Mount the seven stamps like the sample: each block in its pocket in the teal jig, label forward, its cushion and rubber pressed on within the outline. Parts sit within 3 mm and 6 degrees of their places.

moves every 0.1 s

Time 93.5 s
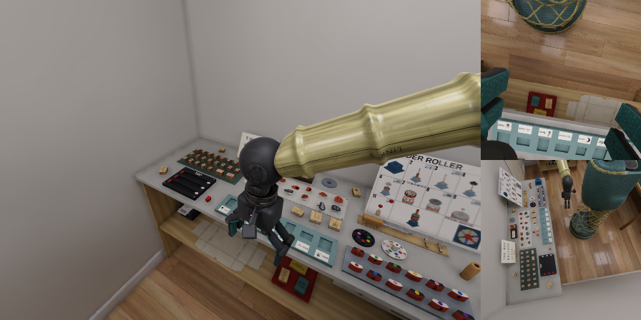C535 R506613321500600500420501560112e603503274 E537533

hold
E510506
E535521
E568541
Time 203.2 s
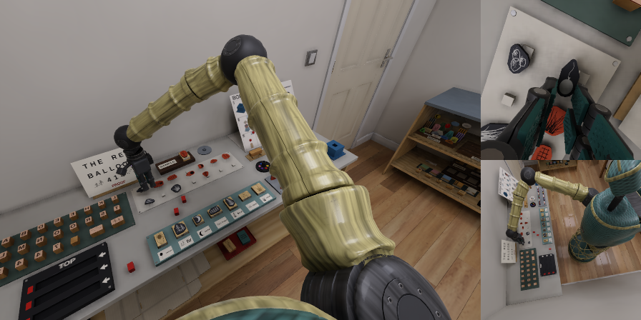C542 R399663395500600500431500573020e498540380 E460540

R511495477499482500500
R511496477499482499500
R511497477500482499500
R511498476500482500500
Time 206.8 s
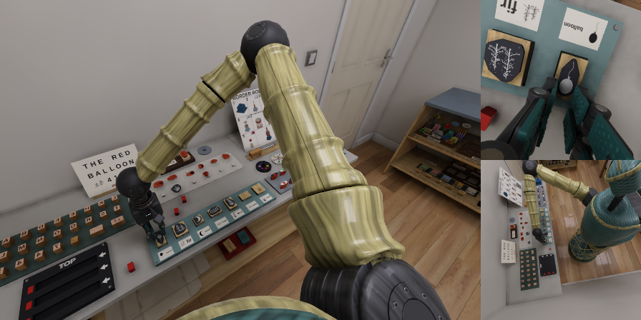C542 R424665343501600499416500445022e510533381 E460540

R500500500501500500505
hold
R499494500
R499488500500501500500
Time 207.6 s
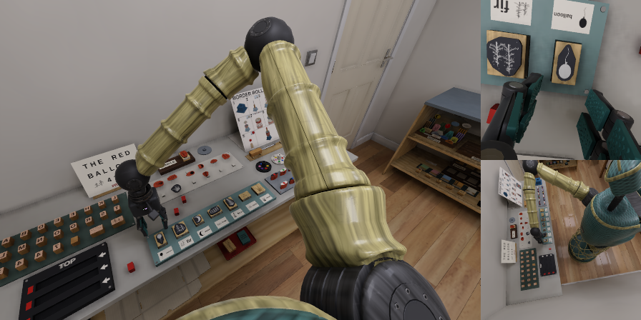C542 R422662346499600498407498463061e513532381 E460540

R493498512498518501500
R493499512498518501500
R493499512498519501500
R493499512498519501500
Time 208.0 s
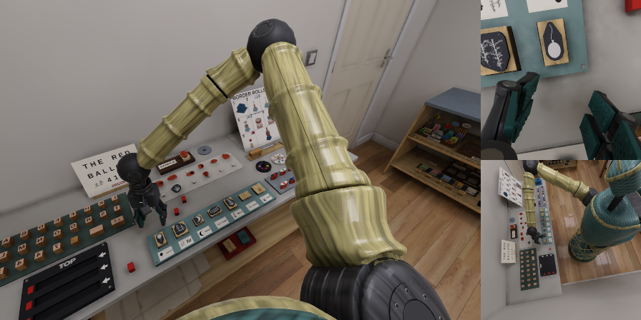C542 R419661352497600495401496490061e514533381 E460540

R493499512498519501500
R494500512498518501500
R493500512498518501500
R493499512497519500500
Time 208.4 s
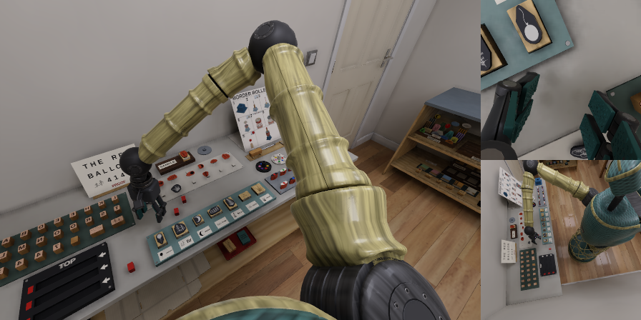C542 R416661357494600493402496519061e515533382 E460540

R493499512497519500500
R493500512498518500500
R494500512497518500500
R493499512497518500500
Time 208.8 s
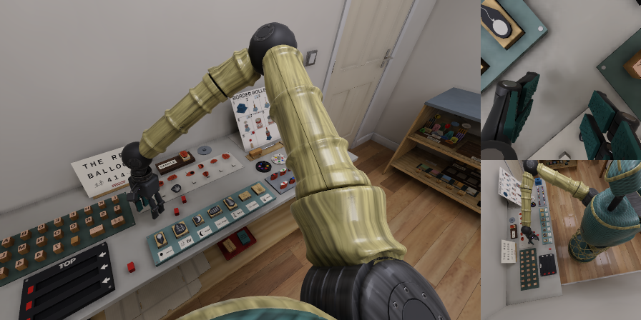C542 R413661363492599490411497546061e515534382 E460540

R493499512497518500500
R493499512497519500500
R494499512497519500500e498499499
R494499512497518500500e498498499
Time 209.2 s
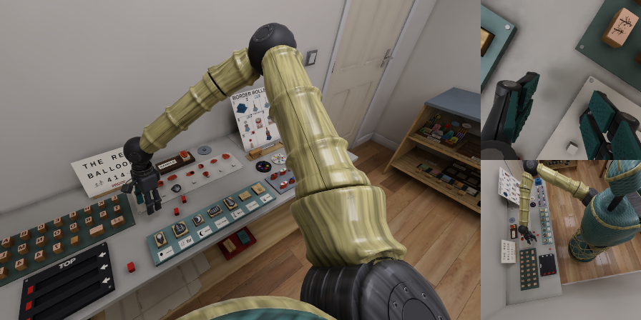C542 R410661368489599488427500569061e515535382 E460540

R493499512496518500500e498499499
R493499511496518499500e498501500
R493499512496518499500e498502500
R493499512496518499500e498501500
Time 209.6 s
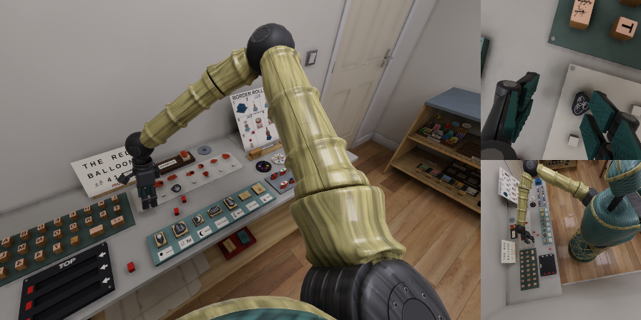C542 R407660374487598486449506586061e514535382 E460540

R493499512496518499500
R493499512496519499500
R493499512496518499500
R494499511496517499500
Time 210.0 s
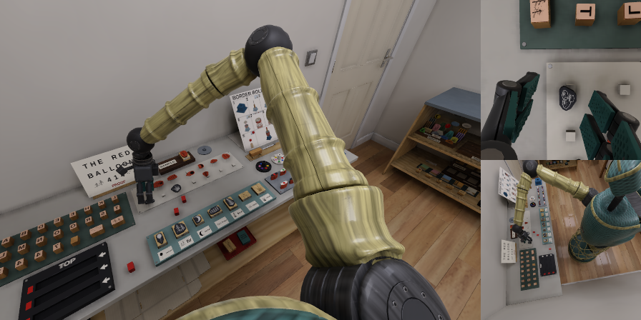C542 R404660379484597483475512596061e513536382 E460540

R495499509497514499500
R496499506498510499500
R498499503499506500500
R500500501500502500500
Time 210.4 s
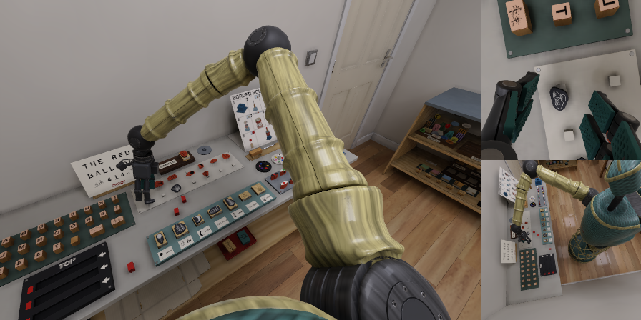C542 R403660381483597483488515598061e512536382 E460540

R500500500
hold
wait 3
R500499499
hold
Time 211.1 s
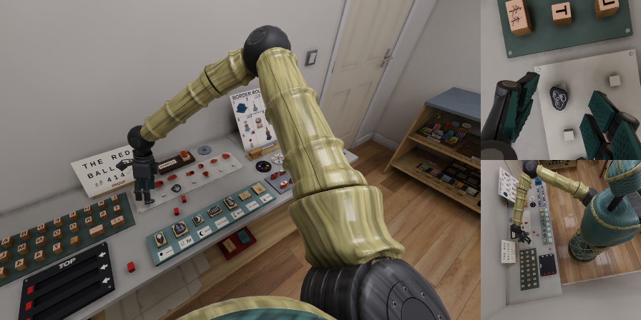C542 R403659381483597483488515598061e512536382 E460540

hold
hold
R498512498499502499478
R497522496499505499500
R497522496
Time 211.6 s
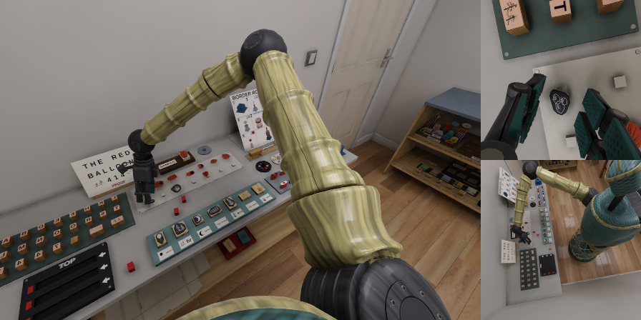C542 R402664380484597482491516598038e509538383 E460540

R497514497
R499507498500500500500
R499503499
R500502500
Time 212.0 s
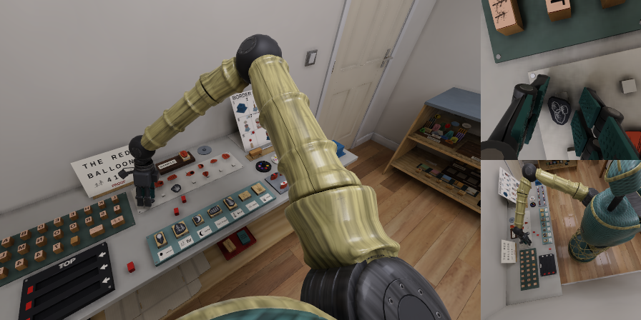C542 R402668380483597482492516598039e507540383 E460540

R500501500
hold
R500501500500500500483
hold
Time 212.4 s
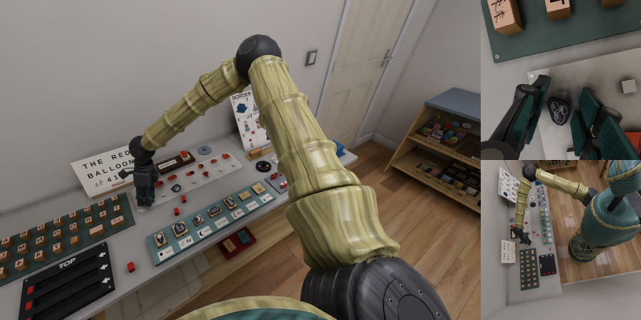C542 R402669380484597483492516598030e507540383 E460540

hold
hold
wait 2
R500489499
R502480499e507486497
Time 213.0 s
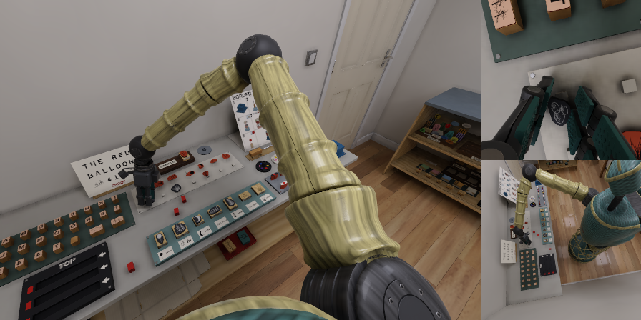C542 R402667380483597483492516598028e508540383 E460540

R516478500501500499500e517482497
R532483501501500498500e526480497
R544485503502500498500e535479497
R550484503502500497500e540478496
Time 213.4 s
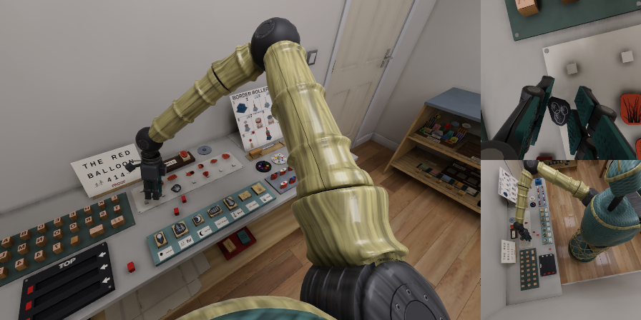C542 R414659380485598485493514599028e519531381 E460540

R553485502502500496500
R553487502503500496500
R553490502503500496500
R554492502503500496500
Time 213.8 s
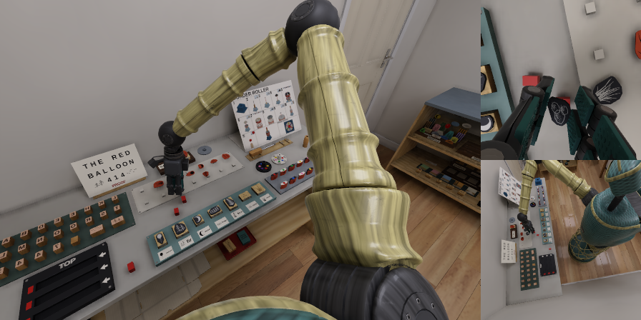C542 R437654381489599489493511599028e538523379 E460540

R555496503503500496500e541487490
R555499503502500496500e540489490
R555502502502500496500
R555505502503500496500
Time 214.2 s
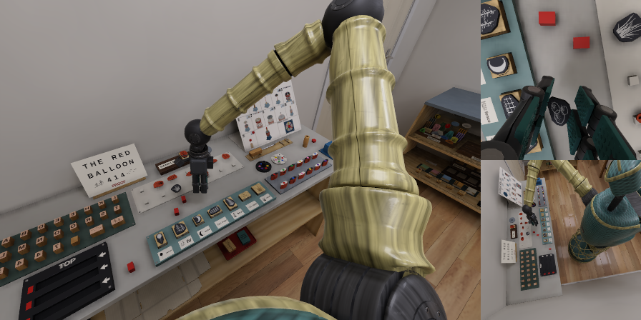C542 R461653382493599492494507600028e556519374 E460540

R554509503503500496500
R554511503503500496500
R554513503503501496500
R551514502503501497500e530499489
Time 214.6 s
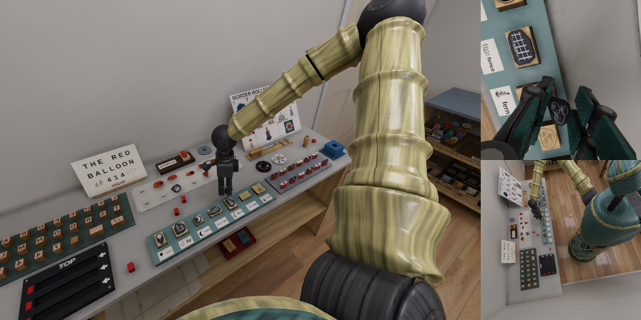C542 R484658383497600497495503600028e574519370 E460540

R542512502503500497500e522499491
R530508501e515500493
R515504501501500498500e506500497
R505501500
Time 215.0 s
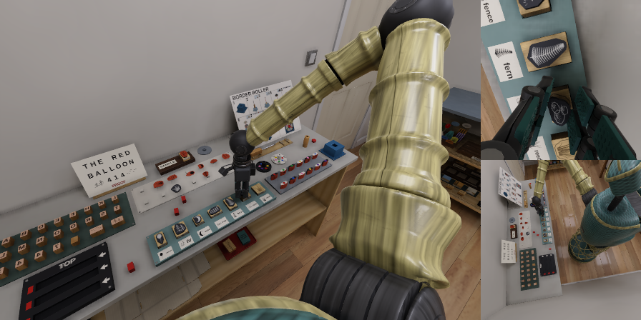C542 R498661383500600499495501600028e582519366 E460540

hold
hold
R499505500
R499509500500499500508
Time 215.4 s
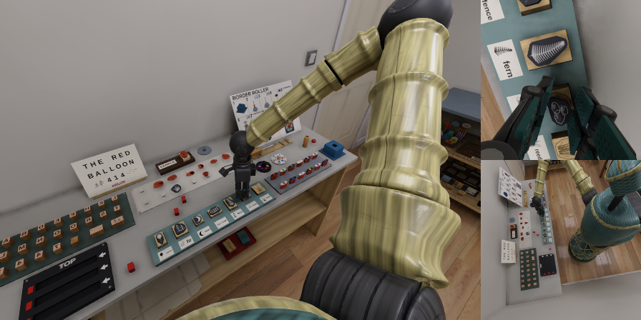C542 R498662384500600499495501600028e581519367 E460540

R499509500
R500507500
hold
R500501500500500500510
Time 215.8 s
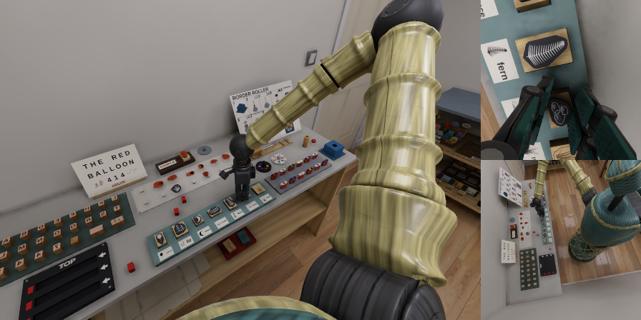C542 R498665384500600499494501600029e579521368 E460540

R500501500500500499504
R501500500
R506495500500500500500
R510491500
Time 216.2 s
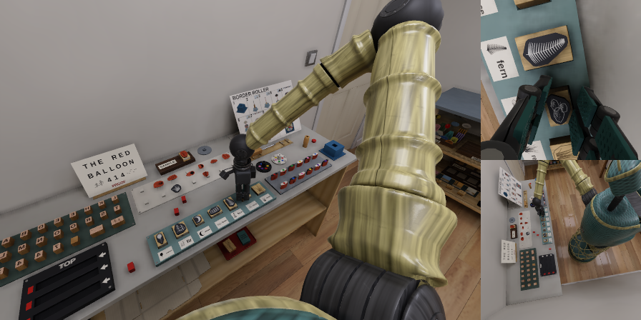C542 R499665384501600499494501600033e581520368 E460540

R508493499
hold
R499500500
R499499500500500500477
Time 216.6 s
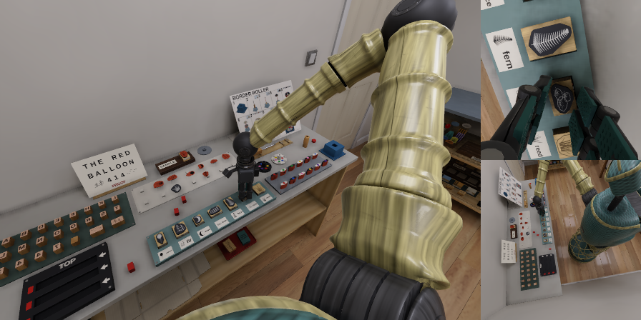C542 R501663384501600499494501600033e584520366 E460540

R500499500
hold
hold
R499500499
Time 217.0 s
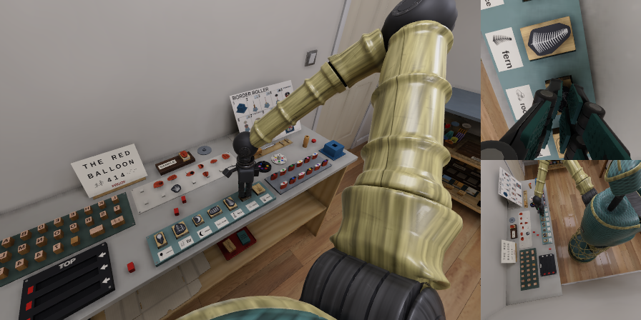C542 R501663384501600499494501600010e584520366 E460540

R500502499
R500505500
R500505500
R499504500
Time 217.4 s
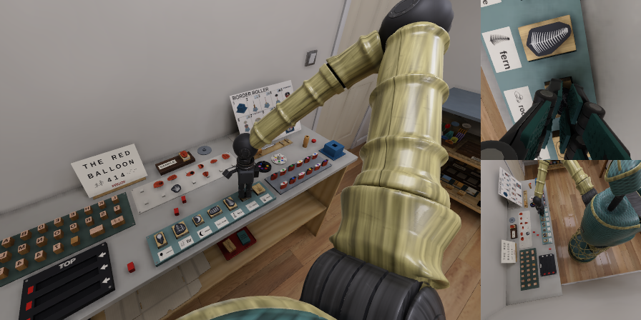C542 R501665384501600499494501600010e583521367 E460540

R500504499
R500505499
R500506499
hold
hold
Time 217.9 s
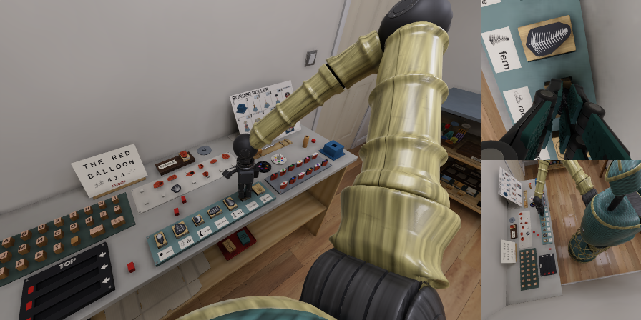C542 R501665384500600500494500600010e582521367 E460540

R500499499
R497493500500499499500
R485490503501495498500
R471491505502491497540
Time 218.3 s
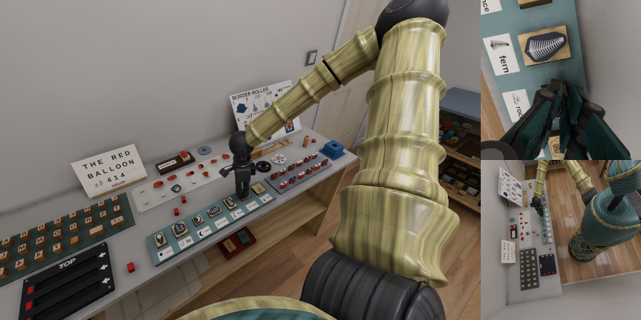C542 R496662385502600501489499599010e579519367 E460540

R459495506502487496540
R454497507502485495540
R452498508502484495537
R452499508502485495500
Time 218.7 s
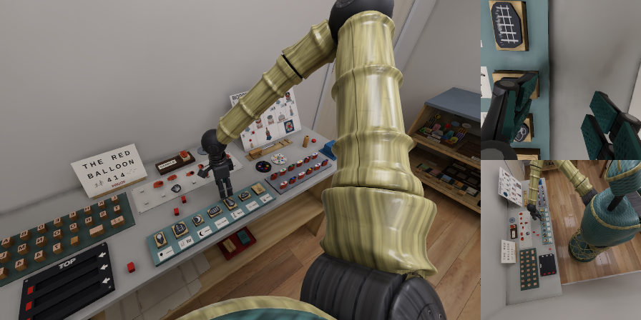C542 R477661388510599505467499594074e557517373 E460540

R452499508502485495500
R452499509502485494500
R453499509501484494500
R453498508501485494500
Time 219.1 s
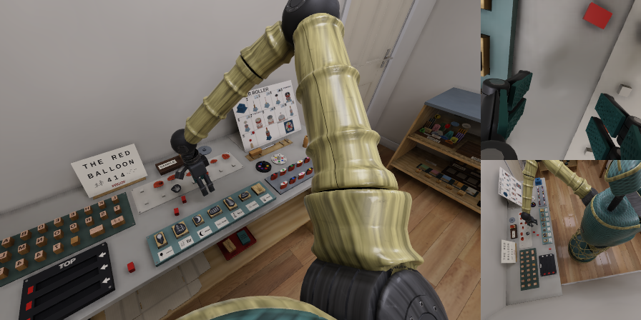C542 R456661392518598509446502584075e533518376 E460540

R453497508501485494500
R453497508500485494500
R453498509500485494500
R454498509500485494500
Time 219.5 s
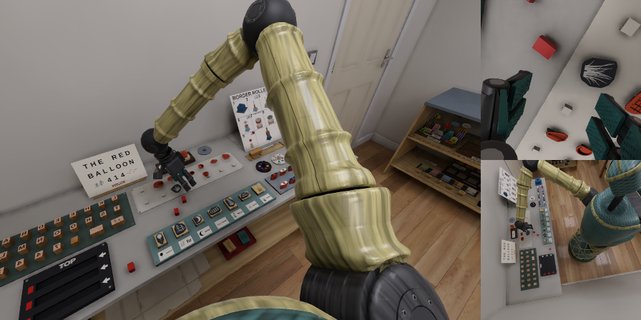C542 R436660397525596514429508570075e511522376 E460540

R463498506500488495500
R473498504500492497500
R487499502501496499500
hold
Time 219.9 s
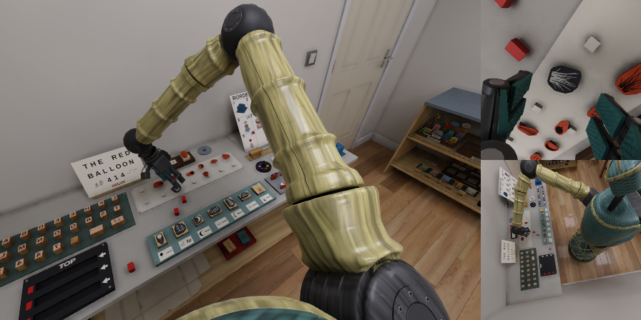C542 R426659398527595517422512562075e500526375 E460540

R501500500500500500500
hold
hold
R505515502501500500478e495506501
